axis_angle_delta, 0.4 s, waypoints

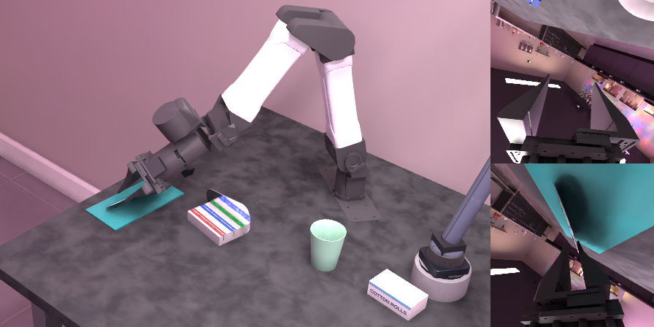R 518 -327 831, 82 0 -57, -44 63 -64, 18. L 262 345 912, 91 -31 -28, 23 93 -28, 75. Camera 668 987 1751, -24 -81 -54, -97 25 6

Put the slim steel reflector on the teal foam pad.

right position: -0.3 0.3 -0.4; rotation: -0.48 0.76 0.43 0.5; gripper: 3.0
